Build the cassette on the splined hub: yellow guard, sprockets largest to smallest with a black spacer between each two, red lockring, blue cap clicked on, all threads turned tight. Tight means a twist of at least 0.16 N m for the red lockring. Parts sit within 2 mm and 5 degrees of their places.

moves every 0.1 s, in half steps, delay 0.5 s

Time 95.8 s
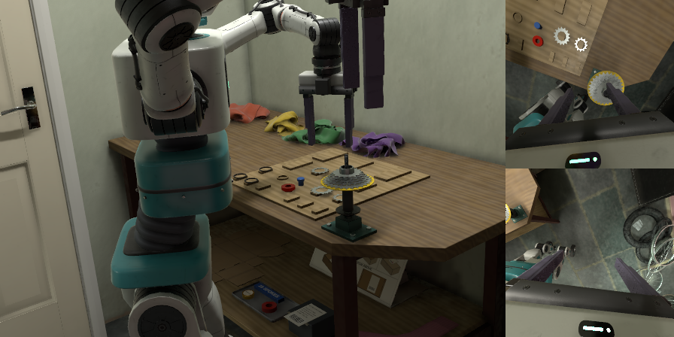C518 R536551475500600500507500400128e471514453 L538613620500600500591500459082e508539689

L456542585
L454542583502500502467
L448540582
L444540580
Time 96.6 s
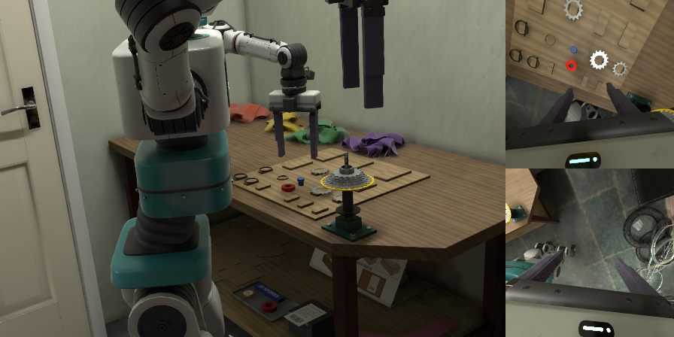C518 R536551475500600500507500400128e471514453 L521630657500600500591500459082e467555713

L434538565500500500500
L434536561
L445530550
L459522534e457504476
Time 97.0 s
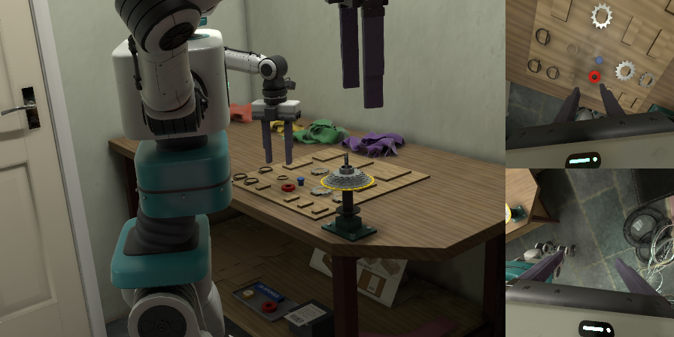C518 R536551475500600500507500400128e471514453 L508639674499600500591501458049e442561713

L480512518
hold
L500500500
hold
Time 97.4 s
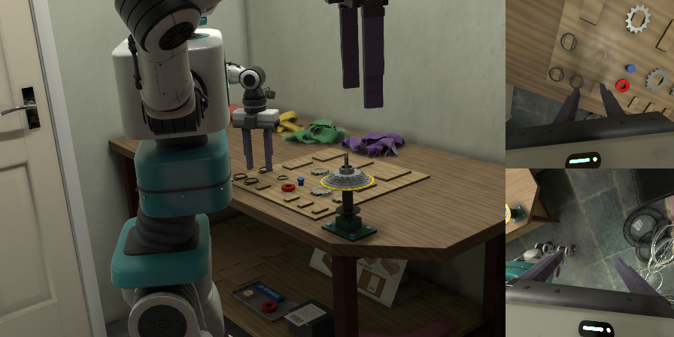C518 R536551475500600500507500400128e471514453 L492649691500600500591500458049e421564706

L500502500
L502514502
L502528502
L500532502
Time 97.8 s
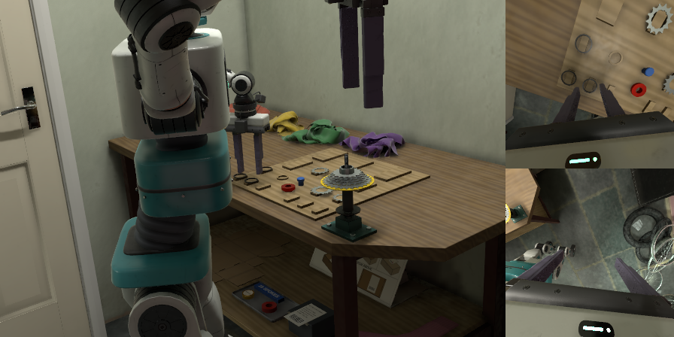C518 R536551475500600500507500400128e471513453 L487652696500600500591500458049e415564703

L500526502
L500514500
hold
hold
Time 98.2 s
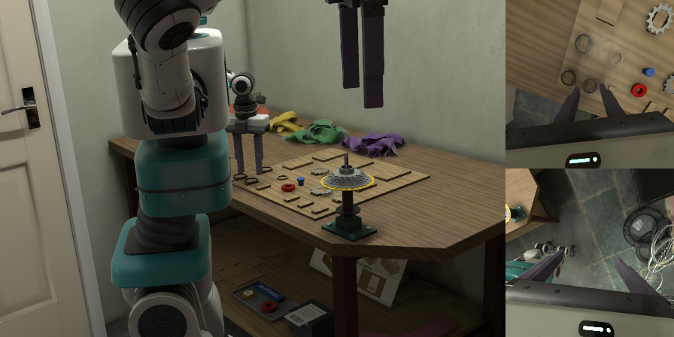C518 R536551475500600500507500400128e471513453 L487653696500600500591501458049e415564703

L500500500500500500481
hold
hold
hold
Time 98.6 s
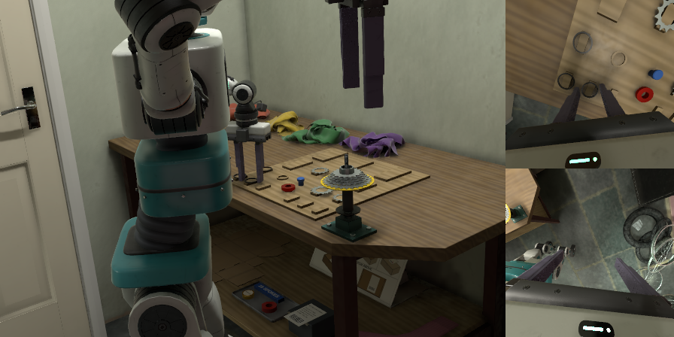C518 R536551475500600500507500400128e471513453 L487659696499600500591501458049e418564704

hold
hold
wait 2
L506470495e489506495
L513442489
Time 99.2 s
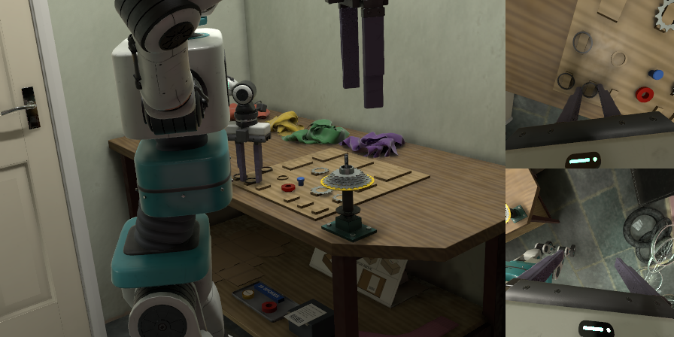C518 R536551475500600500507500400128e471513453 L487659696499600500591501458039e418564704

L531440471
L552450453500500500500
L567458443
L572460437
L571460431
L569460427
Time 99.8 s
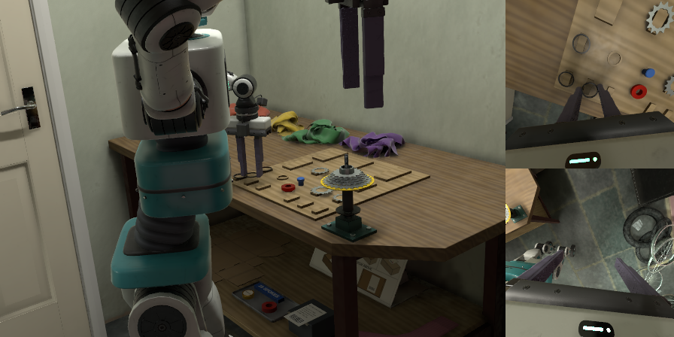C518 R536551475500600500507500400128e471514453 L488653695500600500591500459039e416564704

L565460425
L558460422
L554460418
L550460415498500500500e611460483
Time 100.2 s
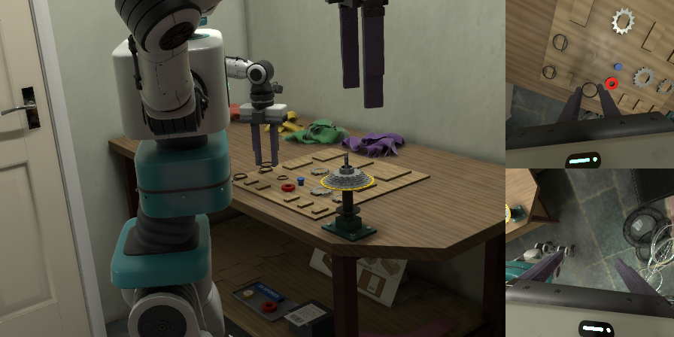C518 R536551475500600500507500400128e471514453 L502642683500600501591501459039e433563711

L546460413
L544458413
L541460409
L541460409
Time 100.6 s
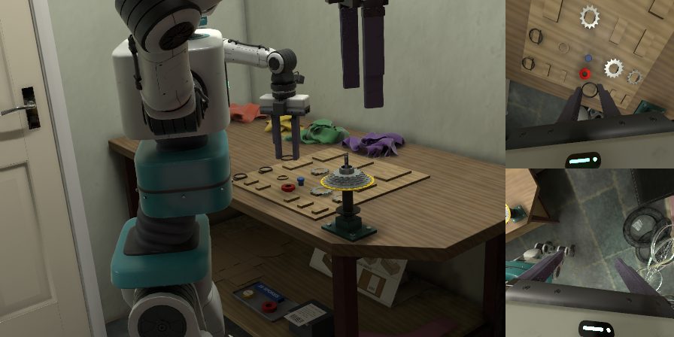C518 R536551475500600500507500400128e471514453 L514634669500600501591501459039e458558714

L541460409
L541458411e578462434
L541460411e571462429
L543468411e567472425
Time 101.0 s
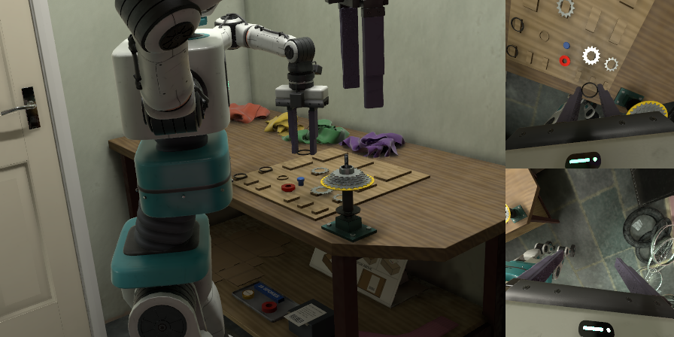C518 R536551475500600500507500400128e471513453 L526624647499600501591501459039e483549708

L546482417
L543496427
L531518451
L518538474
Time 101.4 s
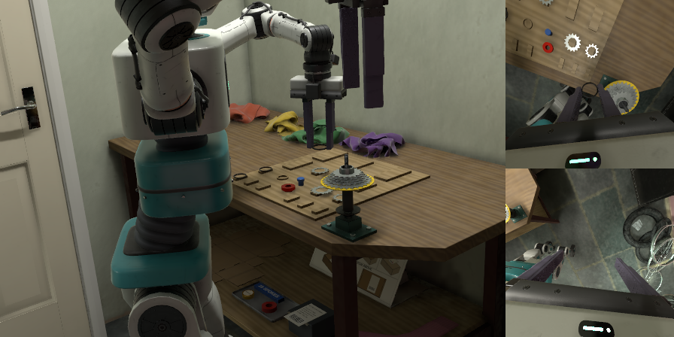C518 R536551475500600500507500400128e471514453 L535615627499600501591501459039e503541694

L507546491
L504544500
L500528500500500500500
hold
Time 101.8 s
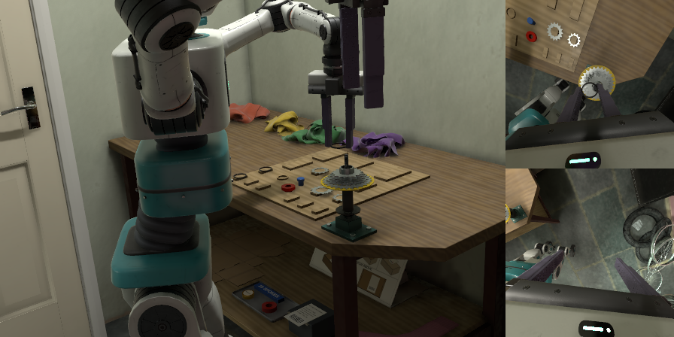C518 R536551475500600500507500400128e471513453 L544611608499600501591501459039e517537677

hold
hold
L500504502
L500510502
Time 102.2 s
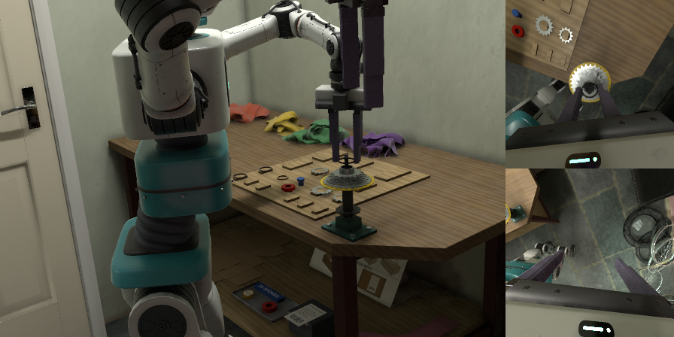C518 R536551475500600500507500400128e471513453 L547619605499600500591501459039e520542674

L500518500
L500520500
L500514500
hold
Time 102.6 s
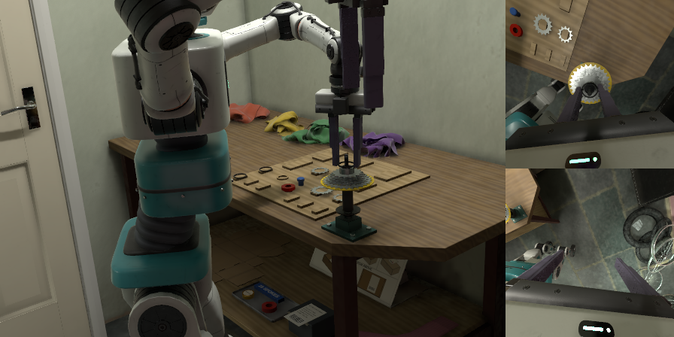C518 R536551475500600500507500400128e471513453 L546621605499600500591501459039e520542674

hold
hold
L500500500500500500510
hold
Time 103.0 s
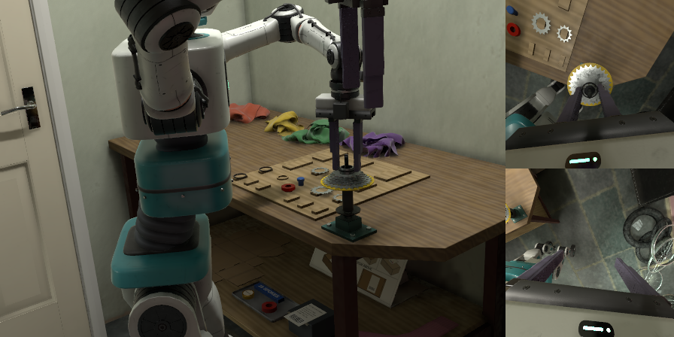C518 R536551475500600500507500400128e471514453 L547624605499600500591501459039e521544674

hold
hold
hold
hold
L500482500e496484500
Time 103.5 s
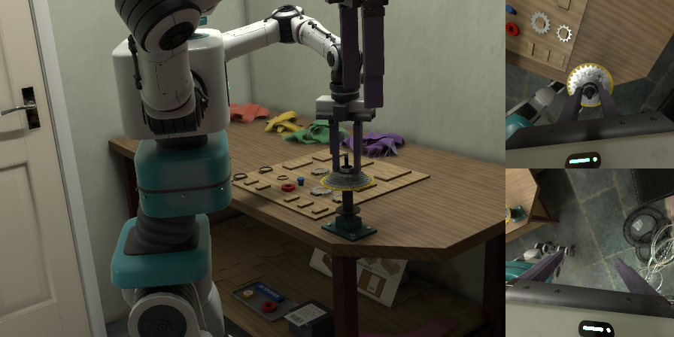C518 R536551475500600500507500400128e471514453 L547625605499600500591501459039e521544674

L500452500
L499436506500500500525
L498438518
L494458537
L489484555
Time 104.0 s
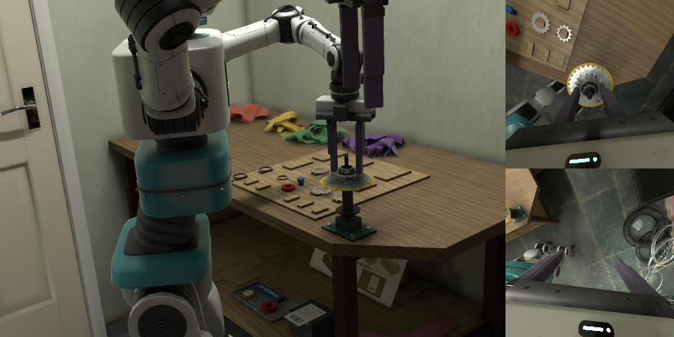C518 R536551475500600500507500400128e471513453 L546624605499600500591501459049e521544674

L487512572
L486540584e452520563
L484560586
L486566582
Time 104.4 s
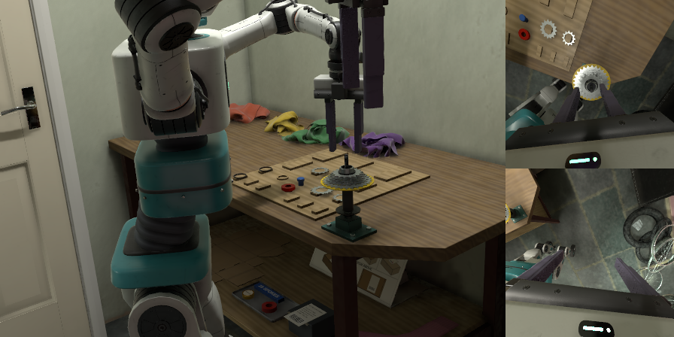C518 R536551475500600500507500400128e471514453 L546611608500600500591500459051e518538676

L486570582
L486570582
L486570582
L486570582
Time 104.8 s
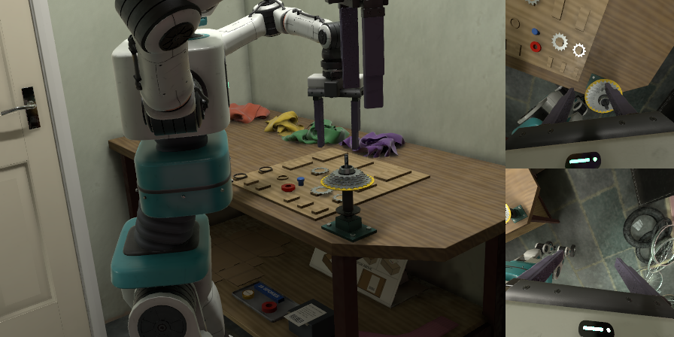C518 R536551475500600500507500400128e471514453 L544616624499600500591500459074e509540688

L486570580e449524529
L486568578e454518523
L489558567502500498500
L491546553
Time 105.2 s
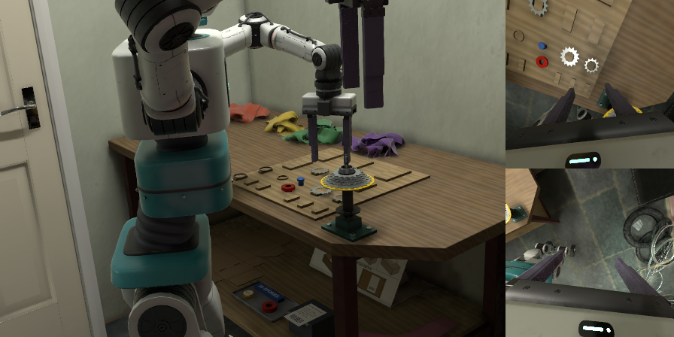C518 R536551475500600500507500400128e471514453 L541632643499600500591501459074e497549700

L495528533
L497510514
L500500502
hold
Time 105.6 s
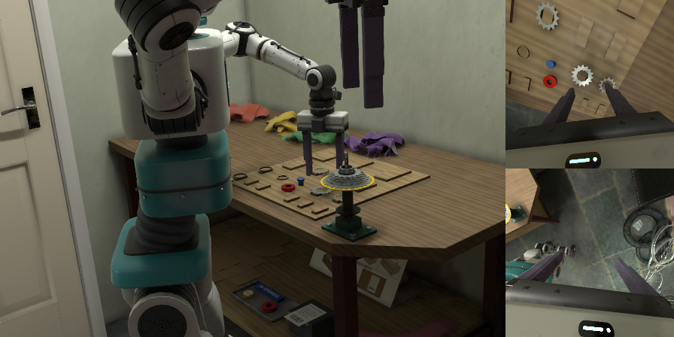C518 R536551475500600500507500400128e471514453 L538647660499600500591501459074e486555707

hold
L500500500
L500502500
L500516500
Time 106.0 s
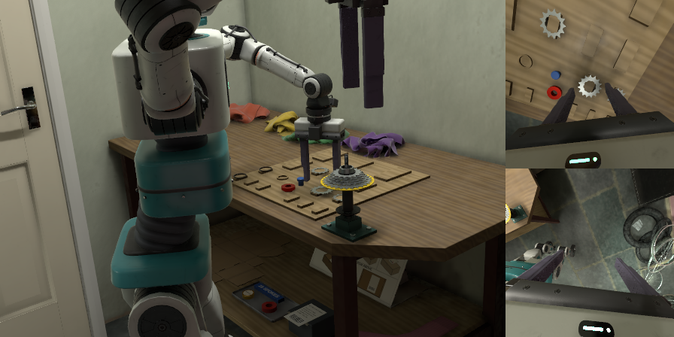C518 R536551475500600500507500400128e471514453 L537652666500600500591500459074e481558709

L500530500
L500532500
L500526500
L498516500
hold
